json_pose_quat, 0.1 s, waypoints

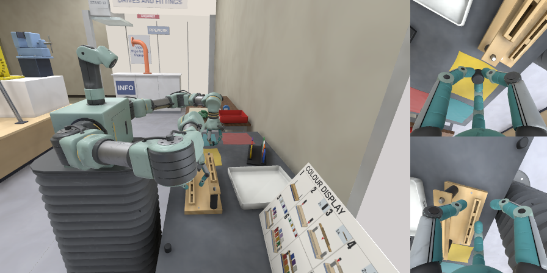R 394 -120 164, 1 0 -100, -97 26 -1, 50, tips 0 -33 147, 29 16 147, -29 16 146. L 503 255 168, 0 0 -100, -50 -87 0, 16, tips 0 15 146, 14 -8 146, -15 -9 145. Base. Camera 406 -779 617, 5 93 -37, 100 -5 1
{"right": {"position": [0.394, -0.120, 0.164], "rotation": [0.005, -0.610, 0.793, -0.001], "gripper": 0.050, "thumb": [0.000, -0.033, 0.147], "index": [0.029, 0.016, 0.147], "middle": [-0.029, 0.016, 0.146]}, "left": {"position": [0.503, 0.255, 0.168], "rotation": [0.000, -0.966, 0.257, -0.001], "gripper": 0.016, "thumb": [0.000, 0.015, 0.146], "index": [0.014, -0.008, 0.146], "middle": [-0.015, -0.009, 0.145]}, "base": [0.000, 0.000, 0.000]}

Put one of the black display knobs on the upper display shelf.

{"right": {"position": [0.353, -0.205, 0.130], "rotation": [0.003, -0.557, 0.830, -0.004], "middle": [-0.028, 0.016, 0.146]}, "left": {"position": [0.490, 0.235, 0.161], "rotation": [0.001, -0.967, 0.253, -0.002], "gripper": 0.029, "thumb": [0.002, -0.011, 0.129], "index": [-0.027, 0.014, 0.102], "middle": [0.022, 0.006, 0.117]}}
